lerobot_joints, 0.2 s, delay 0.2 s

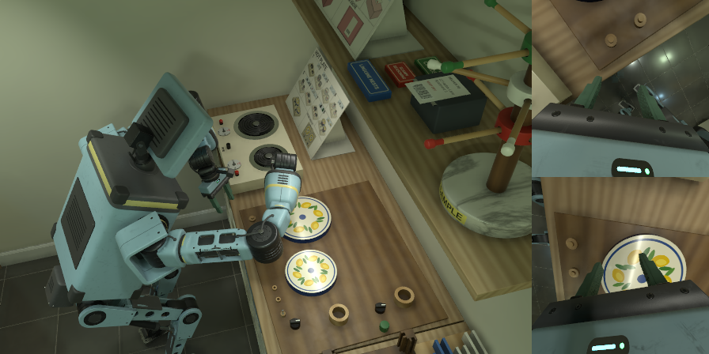R joints 135 38 -92 93 -76 87 -43, 558 -169 86, -1 15 -99, 99 13 1, 64. L joints 134 10 -86 120 -95 78 53, 373 -77 86, 18 -29 -94, -86 -52 -1, 64. Torso joints 280. Base. Camera 4 -1260 1420, 29 65 -70, 88 -46 -6
{"right_j1.pos": 135.3, "right_j2.pos": 38.3, "right_j3.pos": -91.8, "right_j4.pos": 93.1, "right_j5.pos": -76.0, "right_j6.pos": 87.3, "right_j7.pos": -42.8, "right_grip.pos": 58, "left_j1.pos": 134.5, "left_j2.pos": 10.3, "left_j3.pos": -85.8, "left_j4.pos": 119.8, "left_j5.pos": -94.7, "left_j6.pos": 78.2, "left_j7.pos": 52.5, "left_grip.pos": 58, "t1.pos": 280.4, "forward.pos": 0.0, "left.pos": 0.0, "turn_left.pos": 0.0}

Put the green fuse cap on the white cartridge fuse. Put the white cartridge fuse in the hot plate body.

{"right_j1.pos": 135.3, "right_j2.pos": 38.3, "right_j3.pos": -91.8, "right_j4.pos": 93.1, "right_j5.pos": -76.0, "right_j6.pos": 87.2, "right_j7.pos": -42.8, "right_grip.pos": 58, "left_j1.pos": 134.5, "left_j2.pos": 10.3, "left_j3.pos": -85.8, "left_j4.pos": 119.8, "left_j5.pos": -94.7, "left_j6.pos": 78.3, "left_j7.pos": 52.5, "left_grip.pos": 58, "t1.pos": 280.4, "forward.pos": -1.6, "left.pos": -24.8, "turn_left.pos": 0.0}
